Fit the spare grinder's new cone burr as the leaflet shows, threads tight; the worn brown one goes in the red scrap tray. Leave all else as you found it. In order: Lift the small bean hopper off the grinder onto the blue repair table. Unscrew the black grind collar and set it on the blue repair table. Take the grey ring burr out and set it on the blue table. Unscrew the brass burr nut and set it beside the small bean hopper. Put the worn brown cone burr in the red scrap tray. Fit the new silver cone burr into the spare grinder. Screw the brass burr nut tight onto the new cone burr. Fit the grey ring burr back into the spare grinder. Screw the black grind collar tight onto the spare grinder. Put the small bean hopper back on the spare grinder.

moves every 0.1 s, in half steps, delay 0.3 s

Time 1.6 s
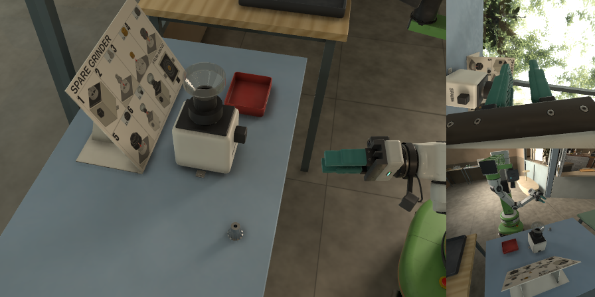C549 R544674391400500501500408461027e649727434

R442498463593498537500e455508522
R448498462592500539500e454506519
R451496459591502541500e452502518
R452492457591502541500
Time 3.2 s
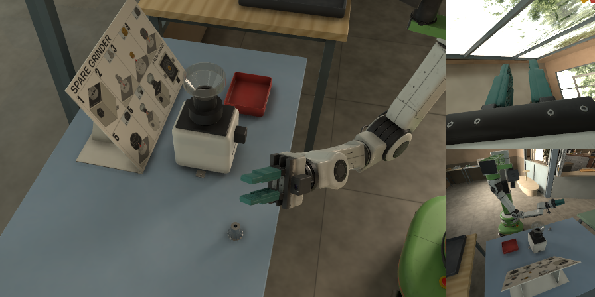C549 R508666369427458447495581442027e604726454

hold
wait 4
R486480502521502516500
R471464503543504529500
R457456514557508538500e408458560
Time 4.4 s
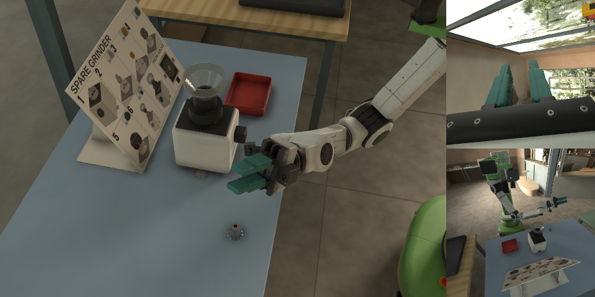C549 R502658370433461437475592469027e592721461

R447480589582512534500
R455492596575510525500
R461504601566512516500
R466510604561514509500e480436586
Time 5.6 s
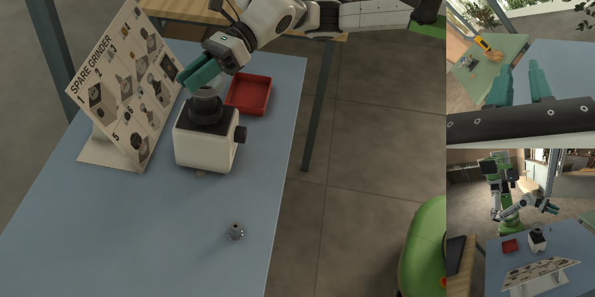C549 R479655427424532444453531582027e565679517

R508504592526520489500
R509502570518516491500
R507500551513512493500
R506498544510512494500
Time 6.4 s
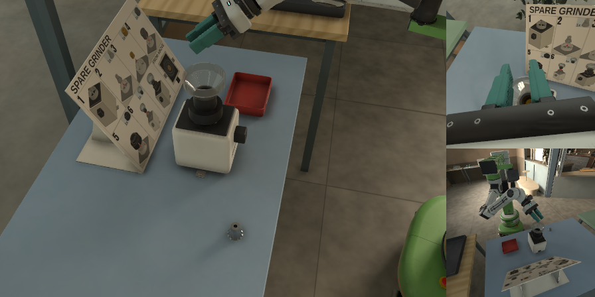C549 R481657461419555478478506597027e569665534

R506500523506506497500
R502498510
R500498500
hold
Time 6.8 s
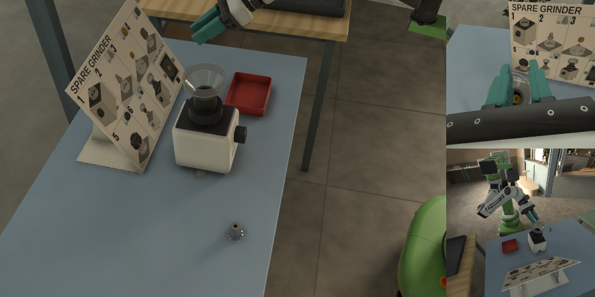C549 R483657469420559487485501599027e571661537

hold
Re501490503
Re506462514
Re513440527
Re514428525
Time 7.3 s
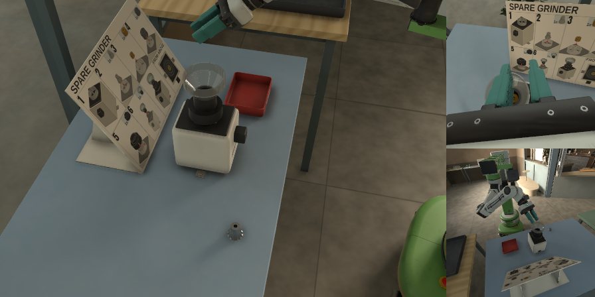C549 R483657469420559488485500599027e571661537

hold
Re513424514
Re518408514
Re520410510
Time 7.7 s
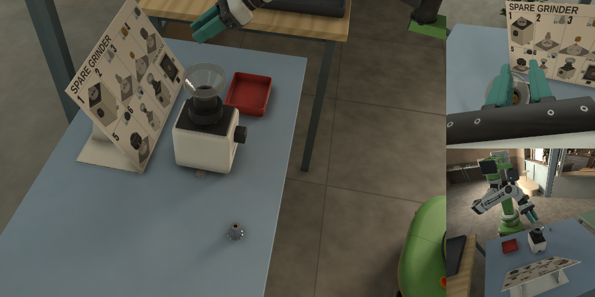C549 R483657469420559488485500599027e573650541

Re514438503
hold
hold
hold
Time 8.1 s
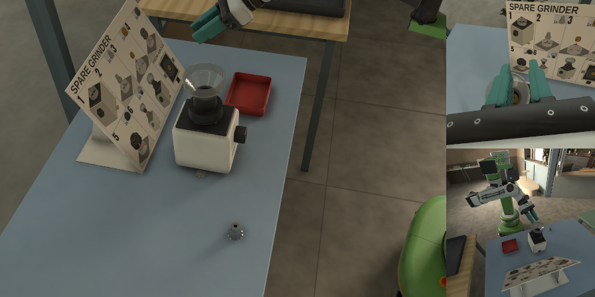C549 R483657469420559488485500599027e576635544

R500500500
R500508500e500508500
R500524500e500524500
R500540500e500540500
R500548500e500548500
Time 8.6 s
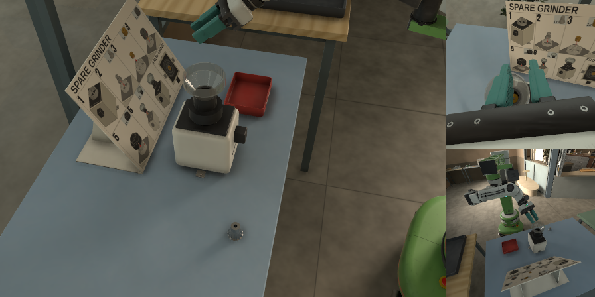C549 R483657469420559488485500599027e577631544

R500546500e500548500
R500538500e500540500
R500520500e500524500
hold
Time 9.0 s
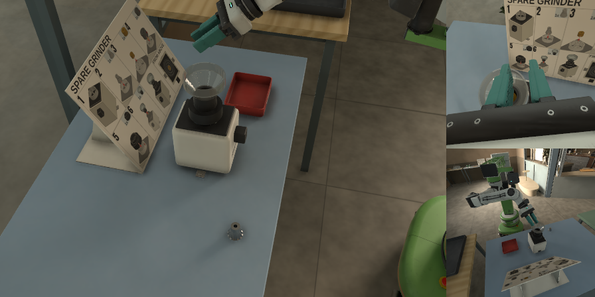C549 R483665469420559488485500599027e577638544

hold
R503500499
hold
hold
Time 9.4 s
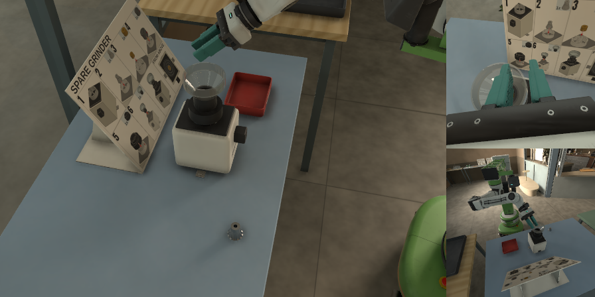C549 R482670470420559488485500599027e577643544

R497524501
R497546501
R498552499
R500538500
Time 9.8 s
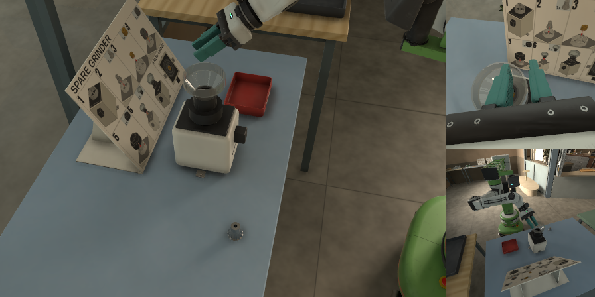C549 R483670469420559488485500599027e577643544

R500522500
hold
hold
R503500499500500500474
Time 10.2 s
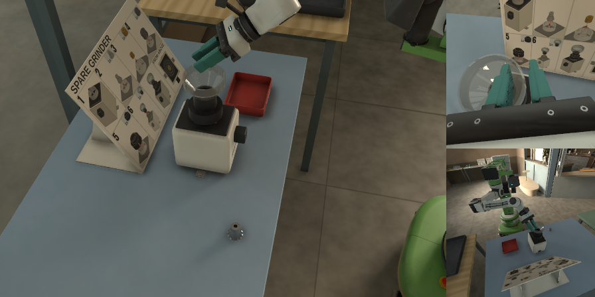C549 R482679469420559488485500599027e577648544

hold
hold
hold
hold
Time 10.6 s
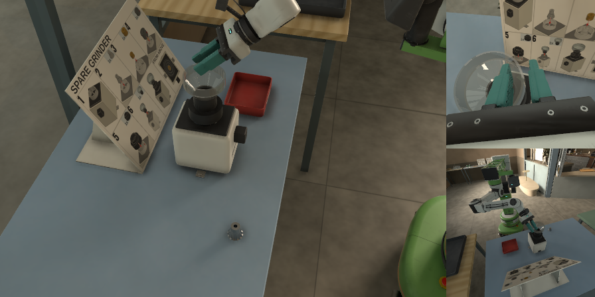C549 R482680469420559488485500599027e577649545

hold
hold
hold
hold
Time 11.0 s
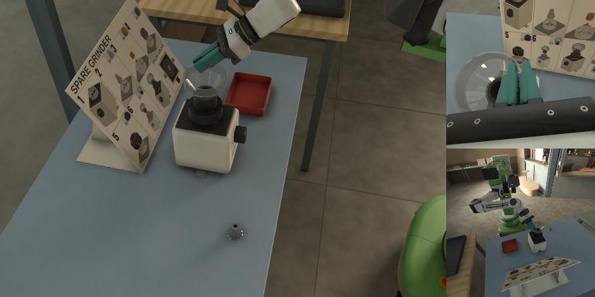C549 R482680469420559488485500599008e577649545

hold
R500478500
R499458497
R497446480500496500500
R493454458500494500500
R486484432500492500500
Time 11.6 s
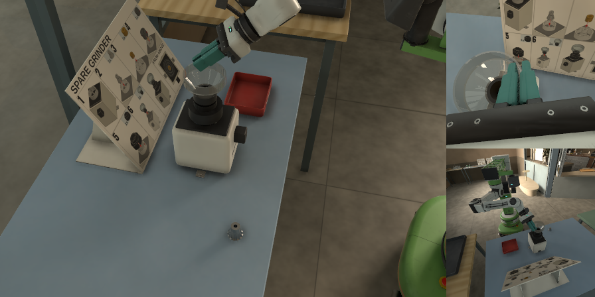C549 R482677470420559488485500599007e577648545

R482518414499490502500
R481544407499488502500
R483554408500488500500
R484562410500488500500
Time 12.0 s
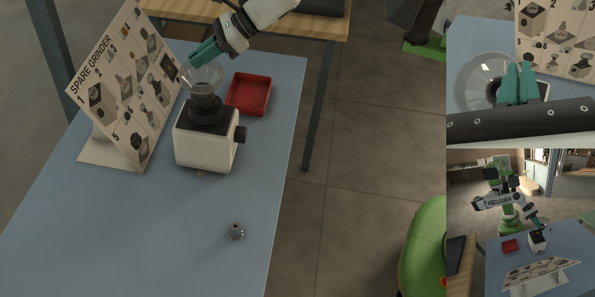C549 R480671459421559484480500598007e573644539

R484566415500490500500
R486568418499490502500
R485568420499488502500
R486572423500488500500e474536441
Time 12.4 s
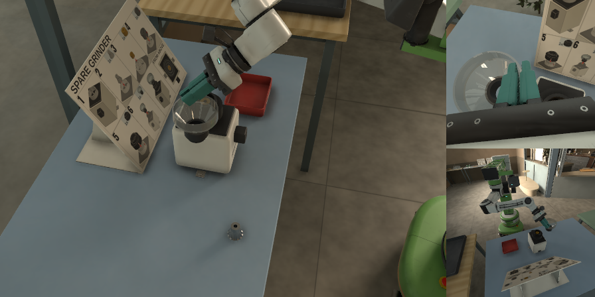C549 R476683440422559478472500596007e564650527

R485574425500488500500
R486576427500488500500
R487578430500490500500
R489582435500490500500
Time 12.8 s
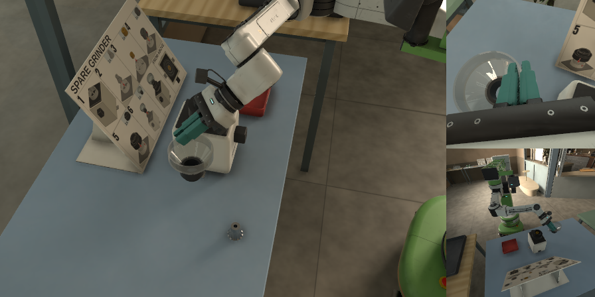C549 R473698424424559472465500594007e558659515

R491580443499490502500
R493570461499490502500
R497554476
R499528493
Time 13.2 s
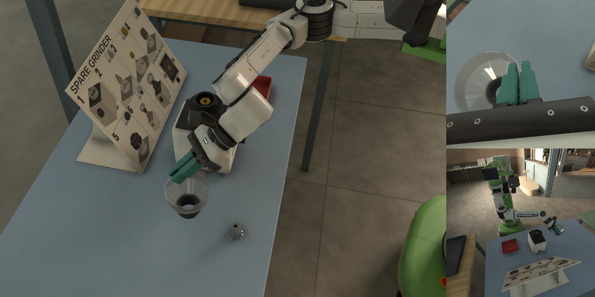C549 R470713411427559467459499591007e554668502

R501508498500498500500
hold
hold
hold
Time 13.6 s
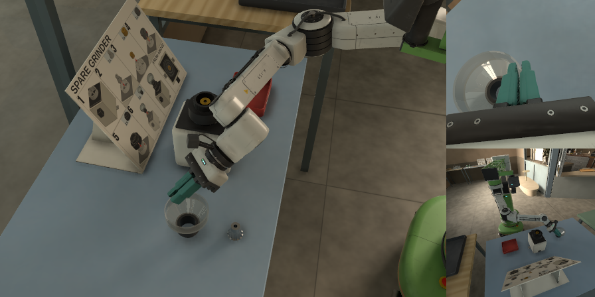C549 R469724405428558463455499589007e554675496

R501510498501500498500
R499520497
R501524498503500499500
R500518500502500501519
R500510500500500500500
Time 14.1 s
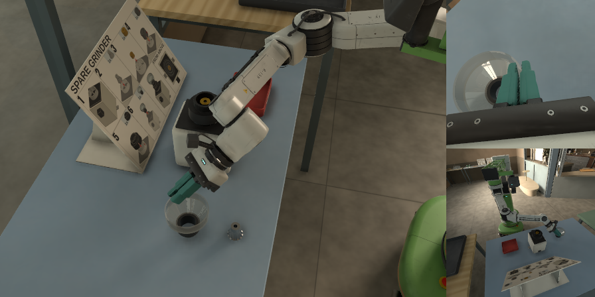C549 R469725405428559463454499589007e554675496

hold
hold
hold
hold
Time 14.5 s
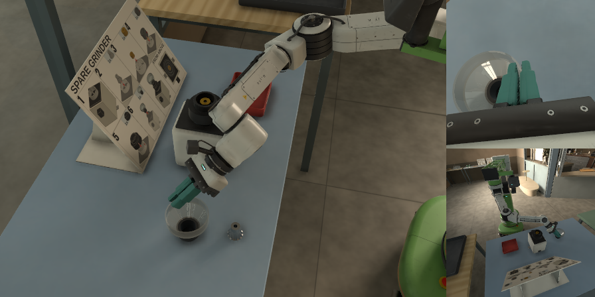C549 R469729405428560464454498589009e554677495

hold
hold
R500476500
R502454501499502497500e495468502
R503434506488514485500
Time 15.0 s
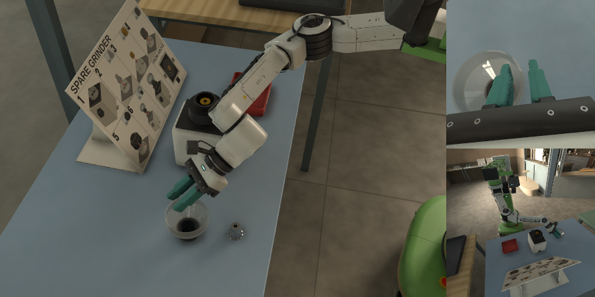C549 R469729405428560464454499589026e554677495

R505430512478530468540
R509430523470540457540
R511434531469546455540
R514438543469550455540
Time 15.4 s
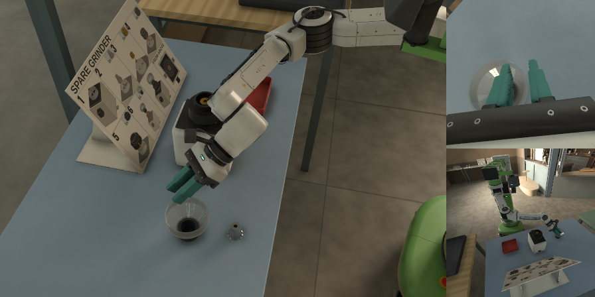C549 R470721405430562464457503590026e554673496

R516440547471552456536
R518446552475554458500
R519450555477556457500
R520454560481558459500
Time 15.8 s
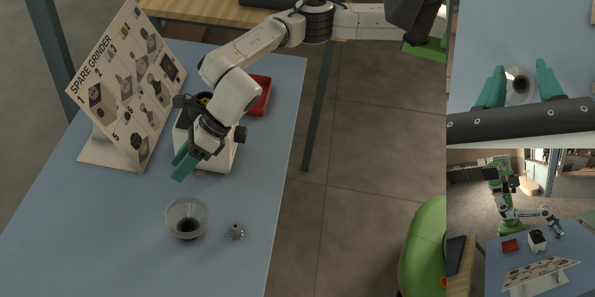C549 R472708411441575470493532595045e553667497

R521454563483560459500
R520458565485560463500
R521462567488562462500
R522466570492564464500
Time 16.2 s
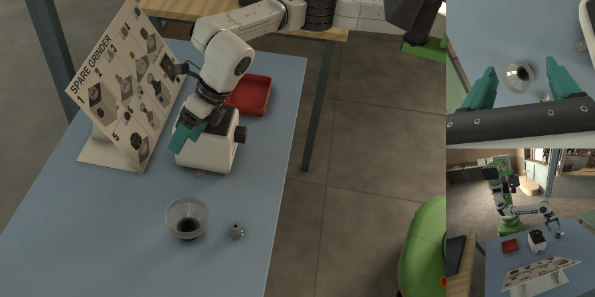C549 R476696425457588479546542578072e554660499

R523470573495566466500
R524478576497566467500
R524486576499566468500
R525506574502568470500
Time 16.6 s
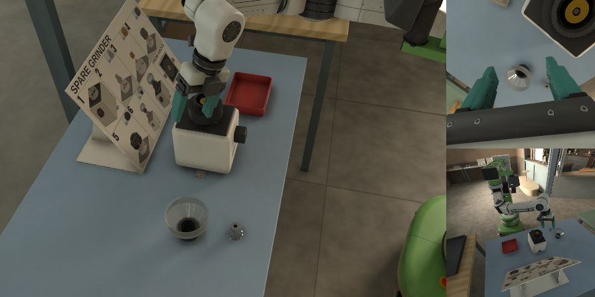C549 R481688439473595487584530544072e554654501

R522526566505566473500
R516544547507556479500
R509554525507544483500
R505552507506526489500
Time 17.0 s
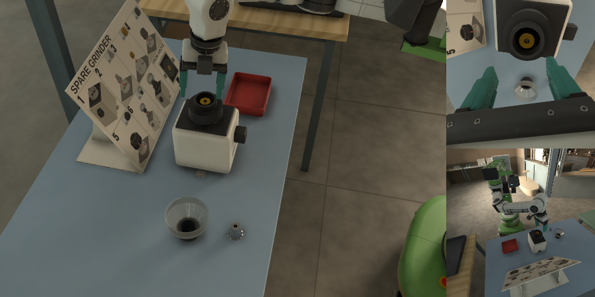C549 R485686452488599494599512504072e555650504

R502540501
R500522500
hold
hold
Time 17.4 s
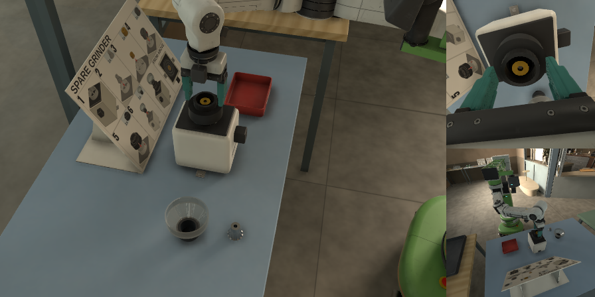C549 R488697459500600500596500472072e555654504

hold
R501498498500500500471
hold
hold
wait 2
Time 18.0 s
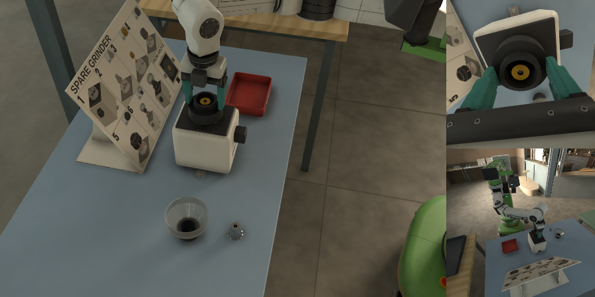C549 R487699459500600500596500472072e555656504

hold
R502498501500476500500
R502498501500432500500
R502498501500400500500
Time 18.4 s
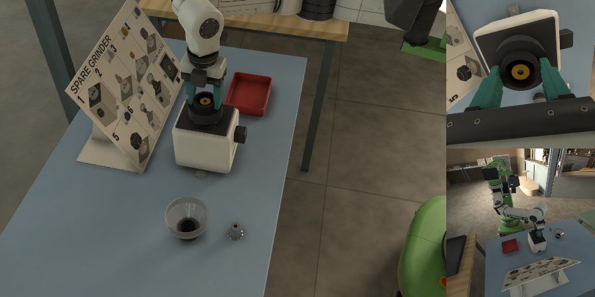C549 R487699459500600500596500472055e555656504

R502498501500388500500
R502498501500388500500
R502498501500388500500
R502498501500386500500
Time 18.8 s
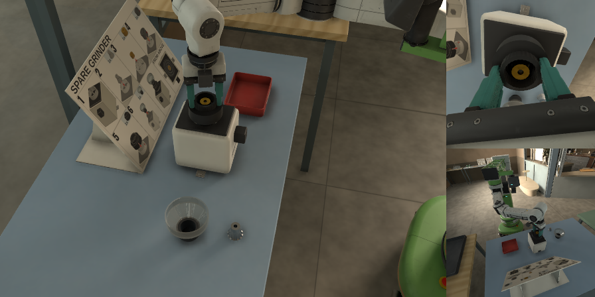C549 R487699459500600500598500522055e555655504

R502498501500386500500
R502498501500388500500
R502498501500388500500
R502498501500386500500e496504498
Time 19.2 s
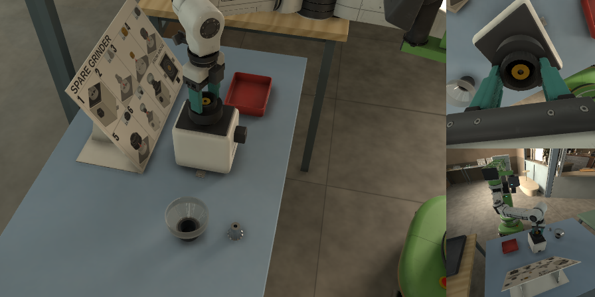C549 R487699459500600500560500580055e555655504

R502498501501386498500
R502498501501388498500
R502498501501388498500
R502498501501388498500
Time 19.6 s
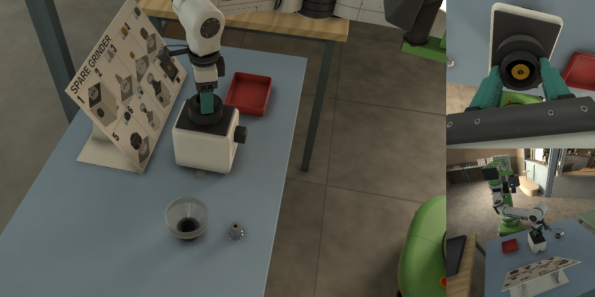C549 R487699459500600500474500597055e555654505

R502498501501388498500
R502498501500388500500
R502498501500388500500
R503498499500388500500
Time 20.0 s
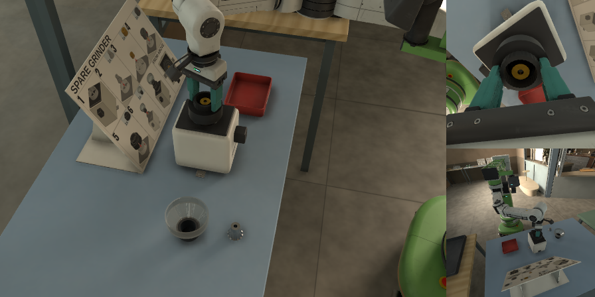C549 R487699459500600500413500549055e555654505

R503498499500388500500
R503498499500386500500
R503498499500386500500
R503498499500388500500
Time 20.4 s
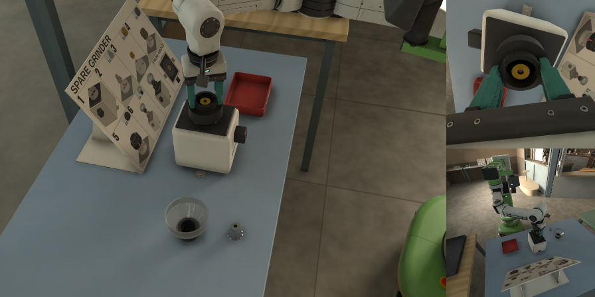C549 R487699459500600500402500481055e555653505

R503498499500388500500
R503498499500388500500
R502498501500388500500e498506499
R502498501500412500510
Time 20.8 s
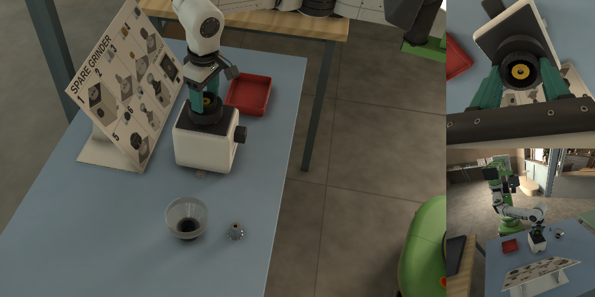C549 R487699459500600500454500411055e555653505

R502498501500454500500
hold
hold
hold
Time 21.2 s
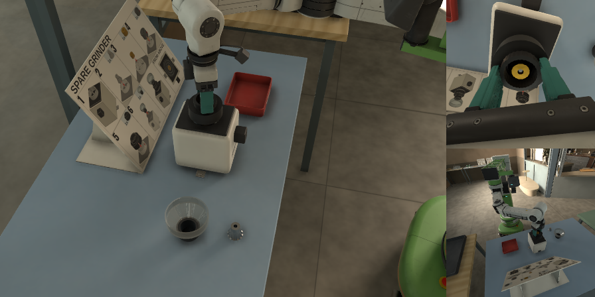C549 R487699459500600500517500401055e555653505

hold
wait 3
R501500498500544500500
R501500498500590500500
R500500500501612498500
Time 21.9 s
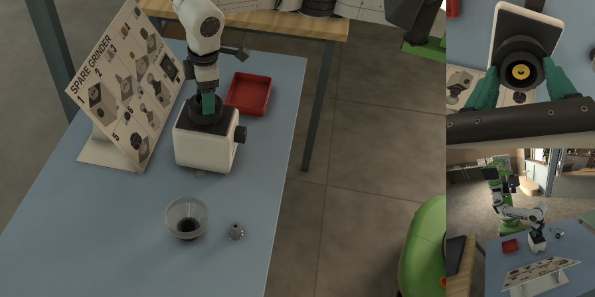C549 R488699459500600500523500403065e555653505

R500498500500614500500
R500498500500614500500
R500498500500614500500
R500500500500614500500
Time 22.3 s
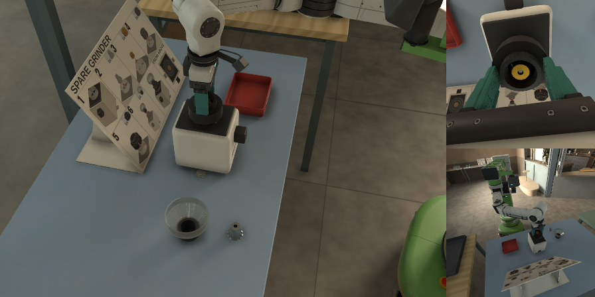C549 R488699459500600500473500404065e555653504

R502500501500614500500
R502500501500614500500
R500498500500614500500
R500498500500614500500e500508500
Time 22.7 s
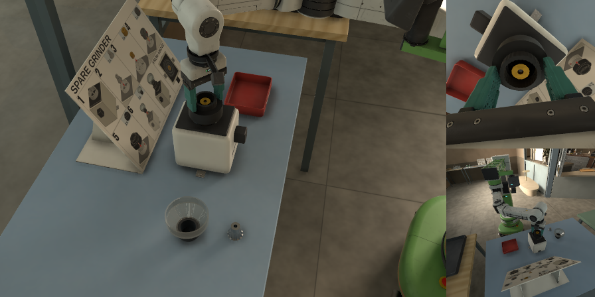C549 R487699459500600500416500445065e555653504

R500498500500614500500
R500500500500614500500
R500500500502614501500
R500500500502614501500
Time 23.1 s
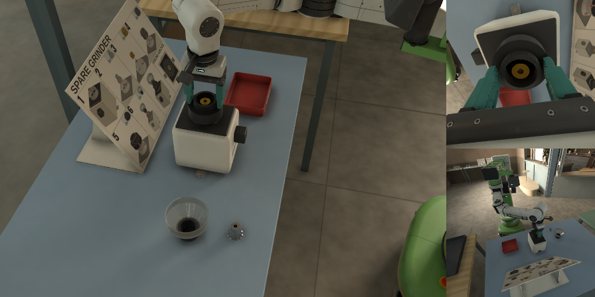C549 R487699459500600500406500534065e555654505

R501500498500614500500
R500498500500614500500
R502500501500614500500
R502498501500614500500
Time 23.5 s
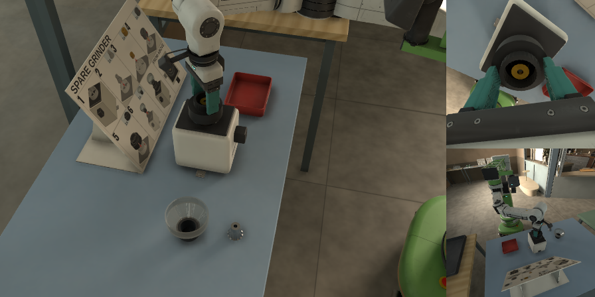C549 R487699459500600500460500592065e555654504

R500500500500614500500
R500500500500614500500e497508496
R500500500500614500500
R501498498500614500500
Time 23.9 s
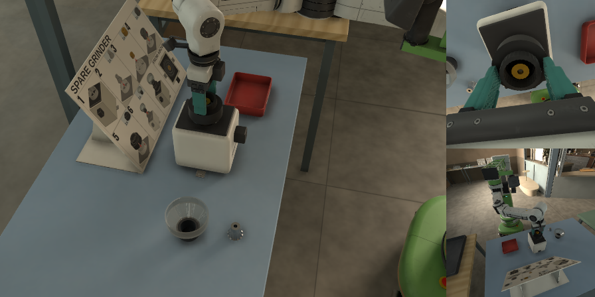C549 R488699459500600500540500592065e555654505

R500498500500614500500
R500498500500612500500
R500500500500612500500
R501500498500614500500
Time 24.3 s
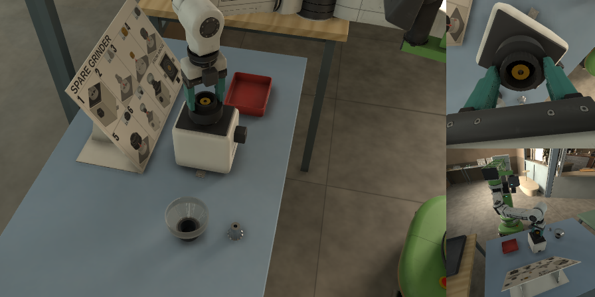C549 R487699459500600500590500543065e555655504

R500500500500608500500
R500498500500568500500
R500498500500526500500
hold
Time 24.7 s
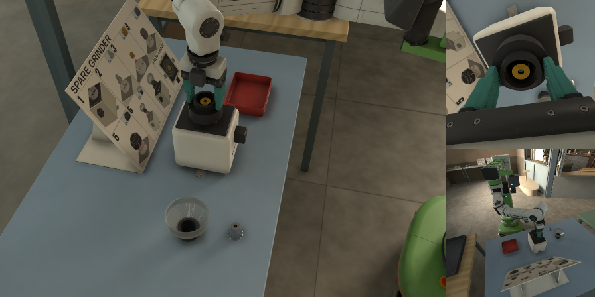C549 R487699459500600500589500455065e555656504

R502498501500500500478
hold
hold
hold
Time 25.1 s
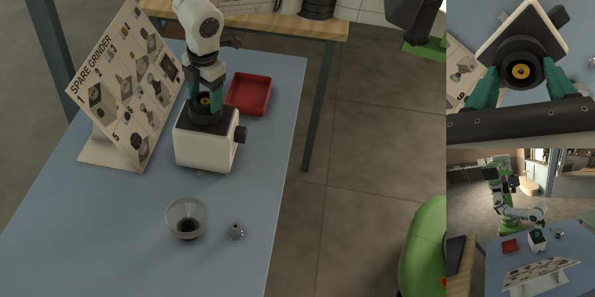C549 R487699459500600500572500430065e555656504

hold
R500500500
hold
hold
